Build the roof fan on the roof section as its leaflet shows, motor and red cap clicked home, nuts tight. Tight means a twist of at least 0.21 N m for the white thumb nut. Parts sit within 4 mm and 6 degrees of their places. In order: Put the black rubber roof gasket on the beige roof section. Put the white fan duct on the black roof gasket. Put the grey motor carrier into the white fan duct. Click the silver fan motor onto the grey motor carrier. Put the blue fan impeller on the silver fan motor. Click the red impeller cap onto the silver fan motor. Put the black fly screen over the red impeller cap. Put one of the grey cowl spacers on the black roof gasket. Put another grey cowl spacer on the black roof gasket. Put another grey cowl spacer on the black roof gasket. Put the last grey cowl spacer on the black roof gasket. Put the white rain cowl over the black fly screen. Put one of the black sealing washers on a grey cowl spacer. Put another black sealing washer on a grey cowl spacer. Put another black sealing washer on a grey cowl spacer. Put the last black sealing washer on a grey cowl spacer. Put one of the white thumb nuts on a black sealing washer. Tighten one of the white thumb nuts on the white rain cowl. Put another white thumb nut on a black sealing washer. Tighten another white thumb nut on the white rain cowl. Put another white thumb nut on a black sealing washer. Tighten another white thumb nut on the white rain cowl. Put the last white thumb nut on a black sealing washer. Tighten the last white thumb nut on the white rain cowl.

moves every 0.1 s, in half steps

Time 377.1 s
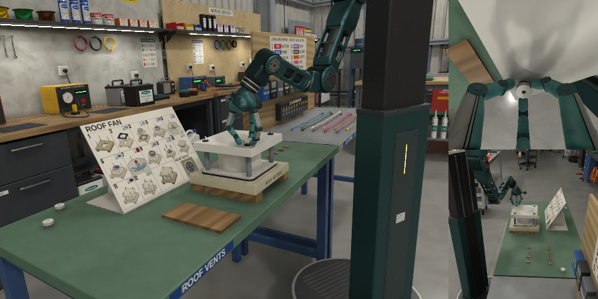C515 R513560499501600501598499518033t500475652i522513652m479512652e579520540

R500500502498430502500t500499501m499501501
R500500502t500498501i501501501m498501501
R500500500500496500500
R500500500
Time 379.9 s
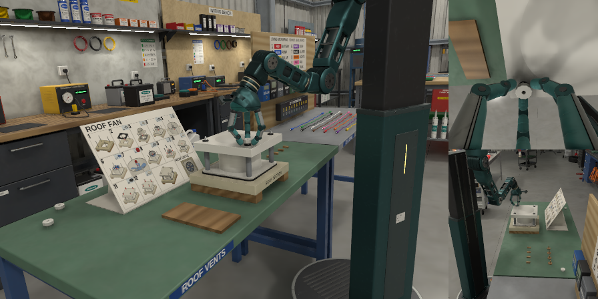C515 R512560499500600501593500538029t500478653i520511653m480512653e580522543

R502502500498578498500t500505500i495497500
R502502500500602498500t500505498i493496497m508496497
R500500500502608500500t500515492i480489488m521488488
R500500498502608500500t500524486i470483478m531482478
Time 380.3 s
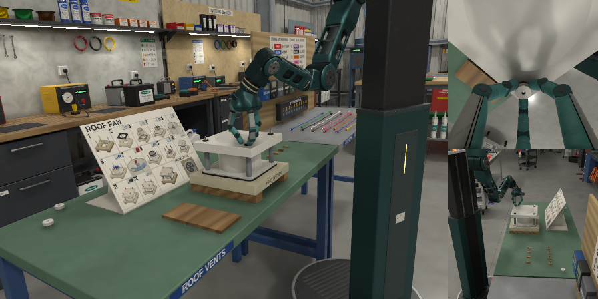C515 R513561499501600500593499464023t500480652i517510652m482510652e578518537

R500498498500608500500t500524486i470483478
R498498498500608500500t500525485i469482476m531482477
R498496498502606500500t500522488i472484481m527484482
R498496498502574500500t500509496i487493494m512493494
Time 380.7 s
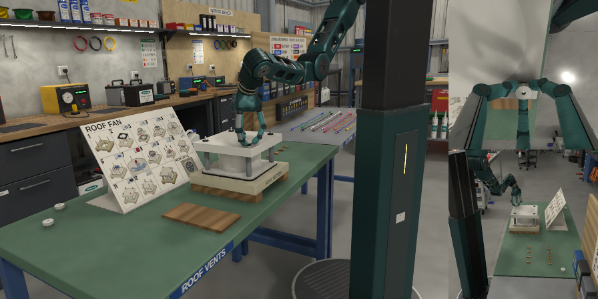C515 R513561499500600499542499409022t500481651i517510652m483510651e570509528

R498496500502532500500t500499500i500500501m500500501
R498496498500476500500t500499500i501500500m499501500
R498498498500424500500t500498500i501501500m499501500
R500500500500400500500t500499500i501500499m498501500
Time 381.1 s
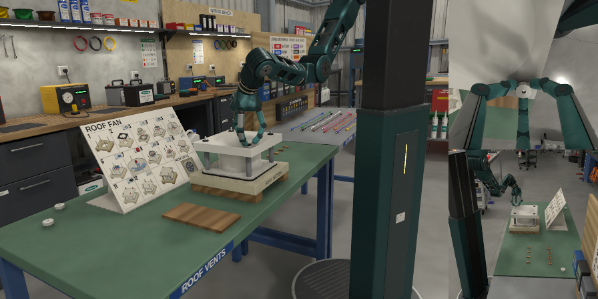C515 R512560499500600500567499426028t500478652i520512653m481511652e571511529

R500500502500394500500t500497500i502501499m496502500
R500500502500394500500i502501499
R502500502500394500500
R502502502500394500500
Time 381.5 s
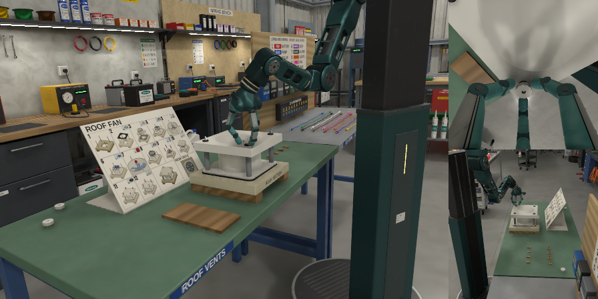C515 R512560499501600500599499488033t500475652i522513652m478513652e578519538

R500500502500396502500i499500500m501500500
R500500502498426502500t500504501i497498501m503498501
R500500502498470500500
R500502500500526500500t500504500i496498500m504498500
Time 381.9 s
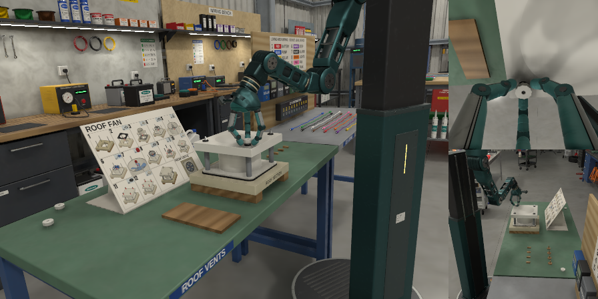C515 R512560499500600500593500537029t500478653i520511653m480512653e580522543

R500500500500576500500t500505500i495497500m505497500
R500500500500602500500t500508497i491495496m510494496
R500500500500608500500t500517491i478488487m522487487
R500500498502608500500t500524486i470482478m531482478
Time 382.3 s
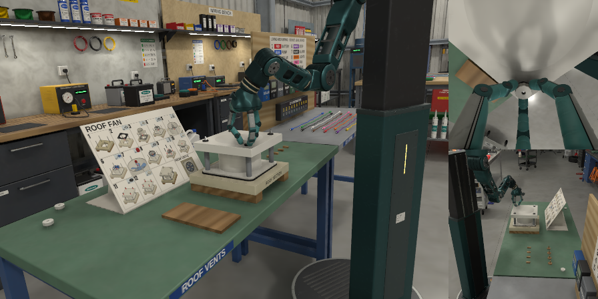C515 R513561499500600499593499464023t500481652i517510652m482510652e578518537

R500498498502608498500t500521488i473484481m527484481
R500498498500608500500t500522488m527484481
R500498498500604500500t500519490i476486484m524486484
R498496498502574500500t500508497i489494495m511494495
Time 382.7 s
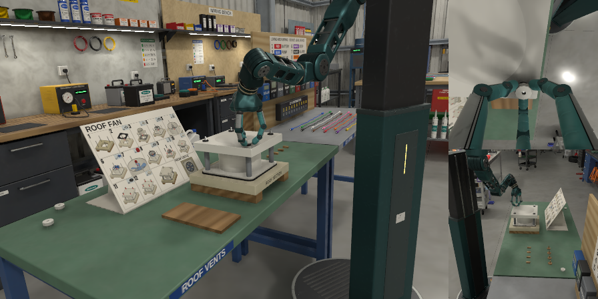C515 R513561499500600499542499409023t500481652i517510652m483510652e570509528

R498496498502532498500t500499500i500500501m500500501
R498498498500474498500t500499500i501500500m499501500
R498498500498424498500t500499500i501501500m498501500
R500500500500398500500t500499499i501500499m498501499
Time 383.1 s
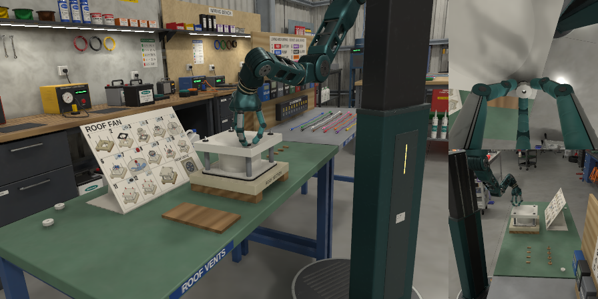C515 R512560499501600500567499426028t500478652i521512653m481511652e571510529

R502500500500392502500t500496499i502501499m496502500
R502500500500394500500t500494500i503502499m496502500
R500500502500394500500t500496500
R500502502500394500500t500498501m498501500
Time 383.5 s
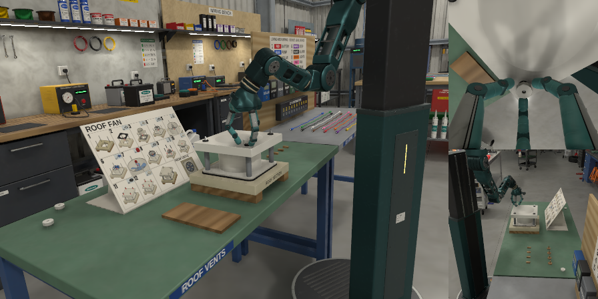C515 R512560499501600501599499488036t500473652i523513652m478513652e578519538

R502500502498396502500t500501500i499499500m501499500
R500500502498428502500t500506500i494496500m504498500
R500500502500470500500t500505500i492495500
R502502500500526498500t500504500i496498500m504498500
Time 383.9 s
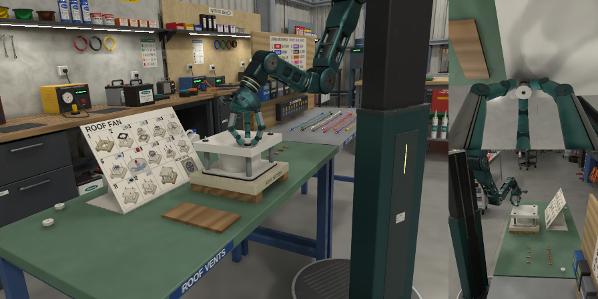C515 R512560499500600501593499537028t500478652i518511653m480512653e580522543

R500500500500576500500t500504500i501500500m504497500
R500500498500600500500t500502500i497498499m503498499
R500500498500608500500t500512495i482490491m517490491
R500500500500608500500t500522488i470482480m528484481
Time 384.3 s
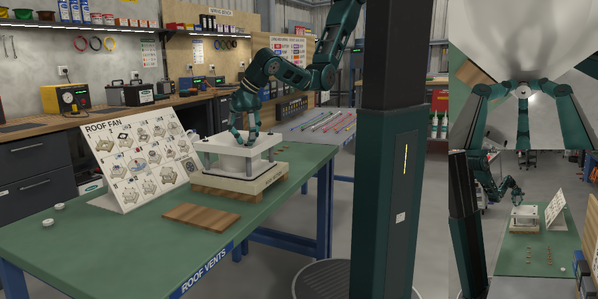C515 R513560499501600499594499465024t500480652i518510652m482510652e578518537

R500500500502608500500t500527484i465480474m533481475
R498500500502608500500m532482476
R498498498502606500500t500522488i471483480m528484481
R498498500502576500500t500509496i487492493m512493494
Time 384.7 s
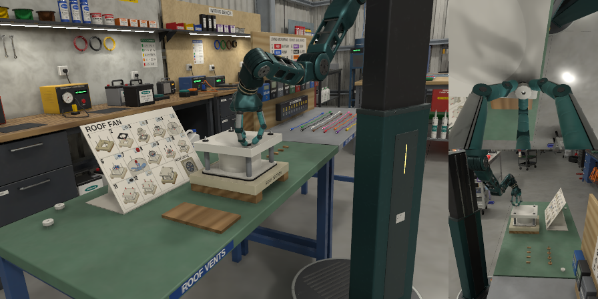C515 R513561499500600500542500409023t500481651i517510652m483510651e570509528

R498498500500532500500t500499500i500500501m500500501
R498498500500476500500t500499500i501500500m499501500
R498498500500424498500t500498500i501501500m498501500
R500500500500398500500t500498500i501500499m498501500
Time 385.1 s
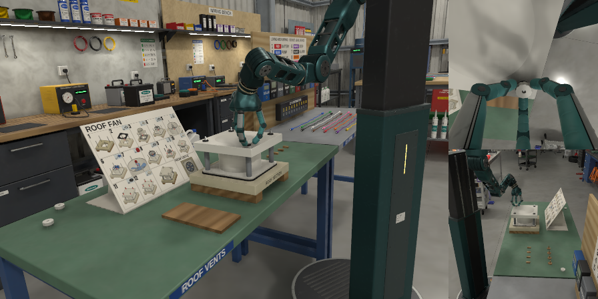C515 R512560499501600500567499426028t500478652i520512653m481511652e571511529

R502500500500394500500t500496500i502501499m496502500
R502500502500394500500i502501499
R500500502500394502500t500498500
R500502502500394502500t500499500i502501500
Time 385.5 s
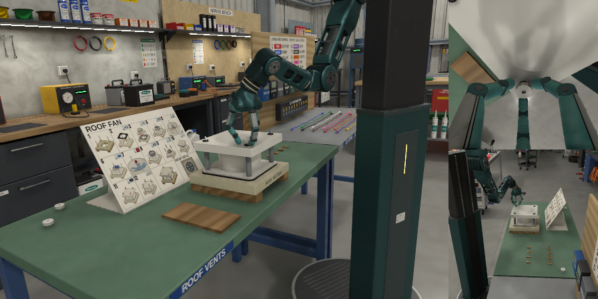C515 R512560499500600501600500498034t500474652i522513652m478513652e578519538

R500500502500396500500t500499500m499501500
R500500502498430500500
R500500502498472502500
hold
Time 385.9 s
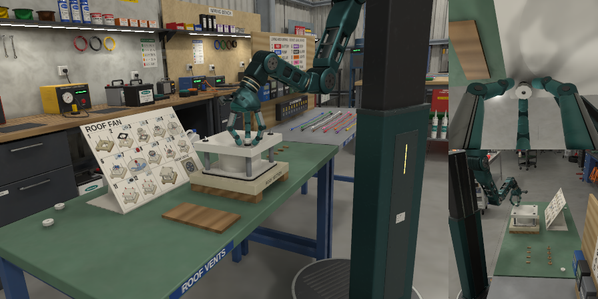C515 R512560499500600500592500539036t500473652i523513652m477513652e580522543

R500500500i501500500
Ri500500501m501500500
R500500500500498498500t500506500i495497500m505497500
Rt500503500i498499500m502499500
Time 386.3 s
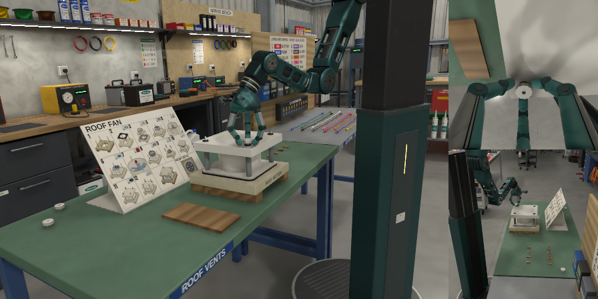C515 R512560499500600500592500539035t500474652i522513653m478513652e580522543

R500500502500532500500t500509497i488493495m512493495
R502500500500576500500t500501500i497499500m502499500
R500500498500600500500t500503501i500500501m499501501
R500500498502606500500t500507498i490494496m510494496
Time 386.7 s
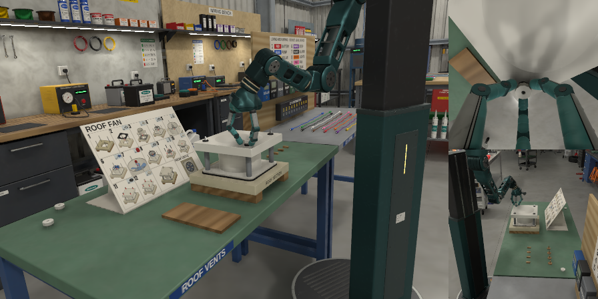C515 R512560499501600499599499484028t500479652i519511653m480512652e579520539

R500500498502608500500t500518491i477486485m524486486
R500500498502608500500t500525484i467481475m533481476
R500498500500606500500t500524485i469482476m530482477
R500496500500604500500t500520488i473484481m526485482
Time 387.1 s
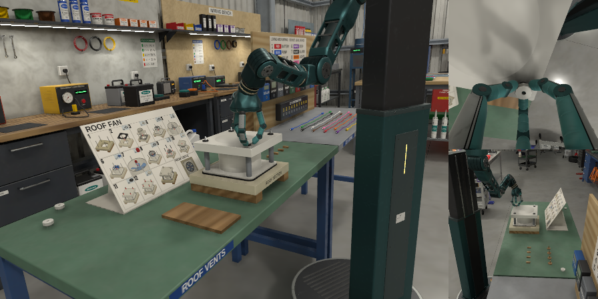C515 R513561499500600499556499417022t500481651i517510651m483510651e572512530

R498496500502574498500t500509496i488493494m512493494
R498496500502532498500t500499500i500500501m500500501
R500496500500476500500t500499500i501501500m499501500
R500498498498424500500t500498500i501501500m498501500
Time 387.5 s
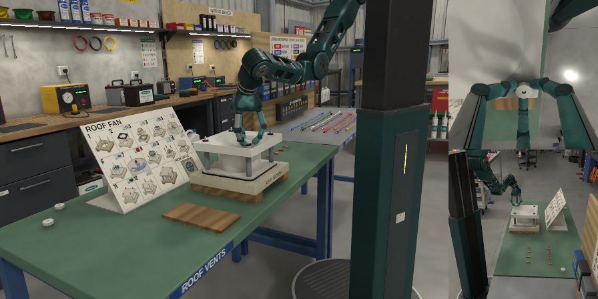C515 R512560499500600500551500414027t500479651i520511652m482511652e569508528

R500500500500398500500t500498500i501501499m498501499
R502500500500392500500t500497500i502501499m497502500
R502500500500392500500
R500500502500394500500
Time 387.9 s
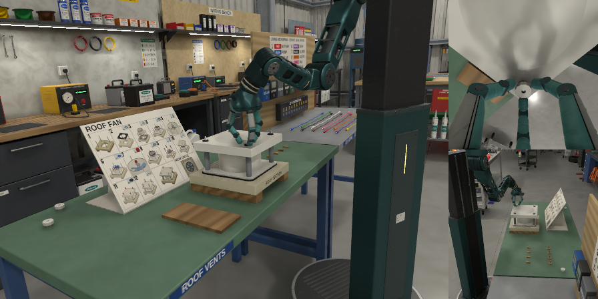C515 R513560499501600500598499478032t500476651i521512651m479512651e577517536

R500500502500394500500t500498501i502501501m498501501
R500502502498396502500t500499501i501501501m499500501
R500500502498428502500t500505501i496498501m503499501
R500500502500470500500t500504500i492496500
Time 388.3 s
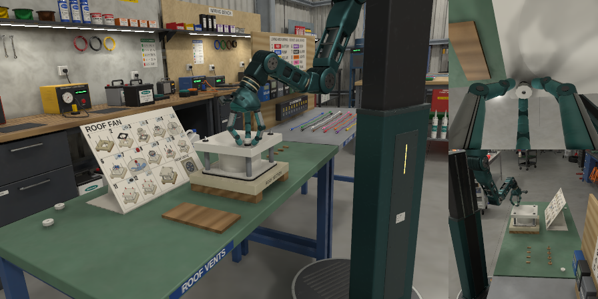C515 R512560499500600500592500539031t500477652i521512652m479512653e580522543

R502502500500526500500t500505500i496498500m504498500
R502502500500576500500t500505500i496498500m505497500
R500500498500600500500t500508497i490494495m511494495
R500500498500608500500t500518491i477487486m523487486
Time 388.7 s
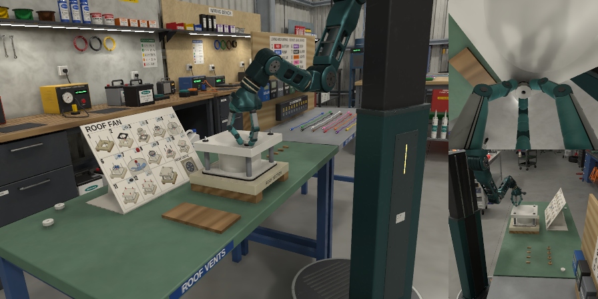C515 R512560499500600500599500485025t500480653i518510653m482511653e579520539

R500502500500610500500t500525485i468482477m532482477
R500500498500610500500t500524486i470483478m529483479
R500498498502608498500t500524486i469482477m530483478
R498498498502606498500t500521488i472484481m527485482
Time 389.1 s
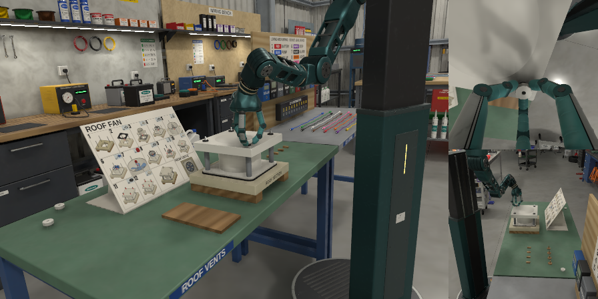C515 R513561499501600499557499418023t500481652i517510651m483510652e572512530

R498498498502576500500t500509496i488493494m512493494
R498498498502532500500t500499500i500500501m500500501
R498498500500476500500t500499500i501500500m499501500
R498498500500424500500t500499500i501501500m498501500
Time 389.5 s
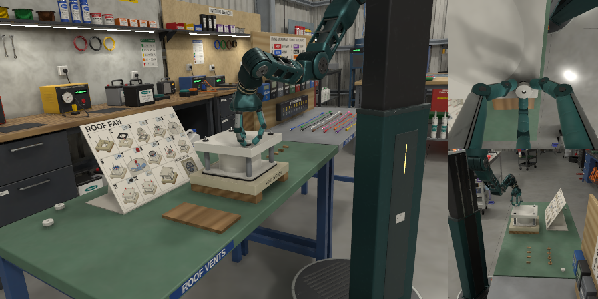C515 R512560499501600499551499414027t500479652i520511653m481511652e569508528

R500500500500400500500t500499500i501501499m498501500
R502500500500394500500t500496500i503502499m496502500
R502500502500394500500t500495500i503502499m496502500
R500500502500394502500i503502500
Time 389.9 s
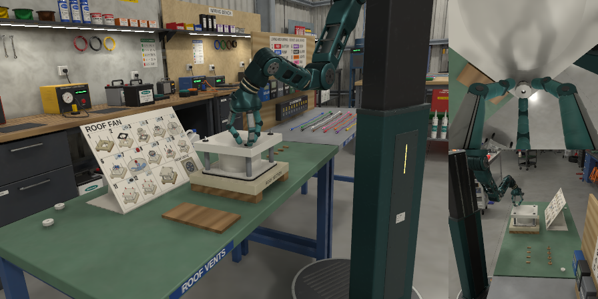C515 R513560499501600500597499478035t500474652i522513652m478513652e577517536

R500500502500394502500
R500500502500396500500t500501501i500500501m501500501
R500500502498428500500t500507500i495497500m505497500
R500500502498470500500t500506500i495497500m504498500
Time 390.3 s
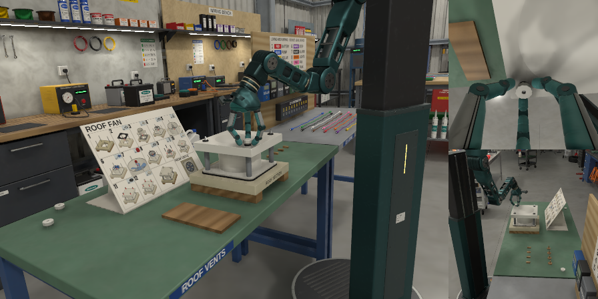C515 R512560499500600500592500539031t500477653i521512652m479512653e580521543

R502502500500526500500t500510496i488493495m513493494
R500502500500576500500t500503500i498499500m501500500
R500500500500600500500t500503499i497498499m503498499
R500500500500608500500t500513494i484491492m516491492
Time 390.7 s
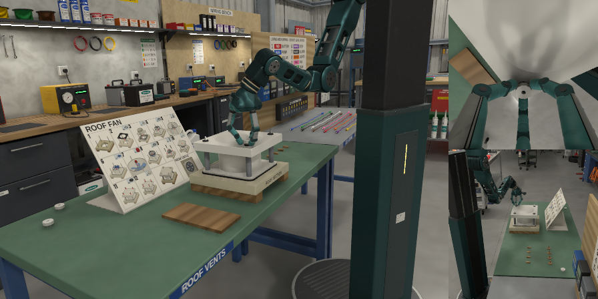C515 R512560499501600500599499484027t500479652i519511652m481511652e579520539

R500500500502608500500t500523487i472484481m529483481
R500500498502608500500t500527484i467481476m533481476
R500500498502608500500t500526485i468482477
R500498498500604498500t500522488i472484481m528484481
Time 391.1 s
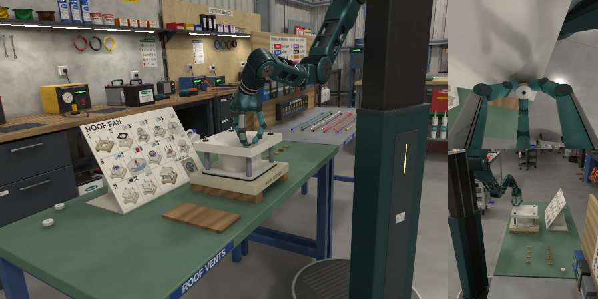C515 R513561499500600500556500417023t500481651i517510651m483510651e572512530

R498498500500574498500t500509496i488493494m512493494
Rt500499500i501500500m499500500
R498498498500474500500
R500498498500424500500t500498500i501501500m498501500
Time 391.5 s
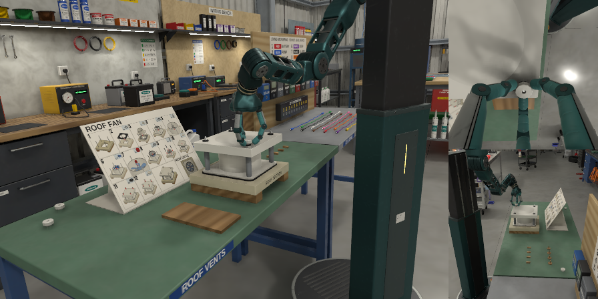C515 R512561499500600499551499414027t500479652i520511652m482511651e569508528

R502500500500398500500t500498500i501500500m498501500
R502500500500392500500t500498499i502501499m497502500
R500500502500394500500t500498499
R500500502500394500500t500498500i501501500
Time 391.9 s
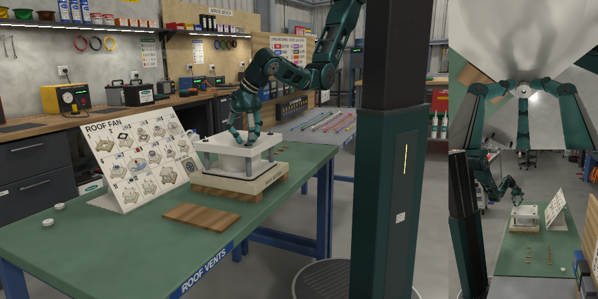C515 R512560499501600500597499478032t500476651i521512651m479512651e577517536

R500502502500394500500t500498501i501501501m498501501
R500500502500396502500i502501502m500500501
R500500502498428502500t500505501i496498501m503498501
R500500502498470500500t500503500i497498500
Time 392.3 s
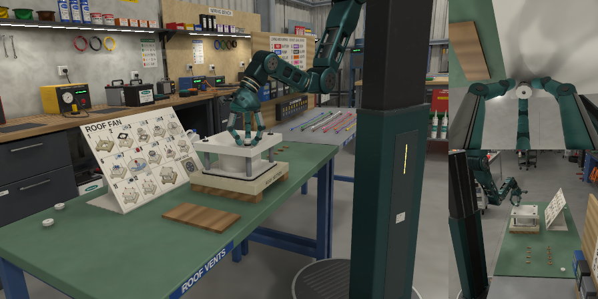C515 R512560499500600500592500539031t500477652i521512653m479512653e580522543

R502502500500526500500t500504500i495497500m504497500
R502500500500576500500t500504500i496497500m501500500
R500500500500602500500t500499500i499499500
R498500500500606500500t500508496i490494494m512493494
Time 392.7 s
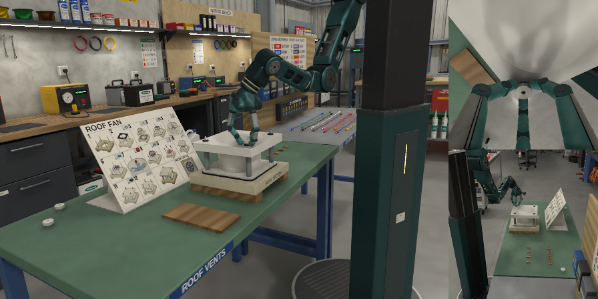C515 R512561499500600500599500483027t500478652i519511653m480511653e579520539

R500500498500606500500t500518491i477487486m525486485
R500500498502608500500t500527485i467481475m534480474
R498498498502608498500m533481475
R498498498500604498500t500521488i472484480m528483480
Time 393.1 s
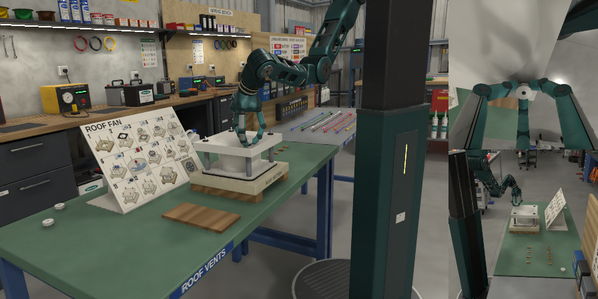C515 R513561499500600499564499423022t500481651i517510651m483510651e572512530

R500496500502574500500t500509496i487493494m513493494
R498496500502532500500t500499500i500500501m499500500
R498498498500474498500t500498500i501501500m499501500
R500498500498424498500t500498500i501501500m498501500
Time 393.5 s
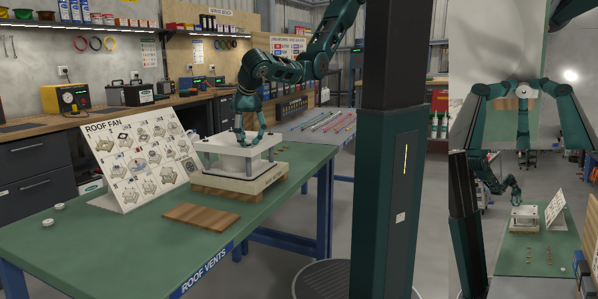C515 R512561499501600500551500414027t500478652i520511653m482511652e569508528

R502498500500398500500t500498500i501501499m498501500
R500500500500392500500t500497500i502501499m496502500
R500502500500394500500i502501499
R500500502500394500500t500499500m498501500
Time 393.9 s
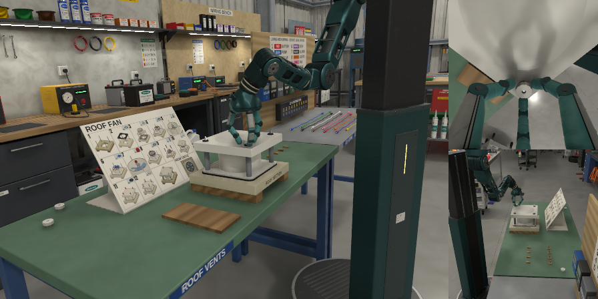C515 R512561499501600501597499477033t500475652i522512652m478513652e577517535

R502500502498394502500m499501500
R502500502498396502500t500499500m499501500
R500500502500430502500i501501501
R498500502500474500500t500498501
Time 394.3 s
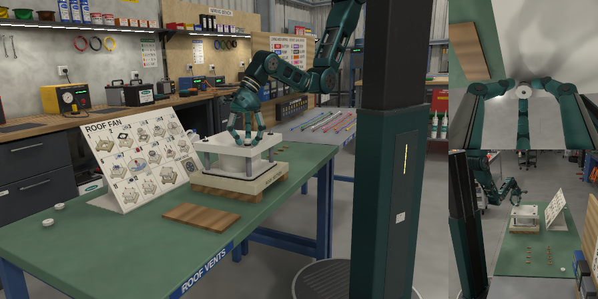C515 R512560499499600500592500538035t500474652i523513652m477513652e580522543

hold
hold
R502500500500496500500t500501500i499499500m500500501
R502500502500500500500t500505500i496498500m505497501
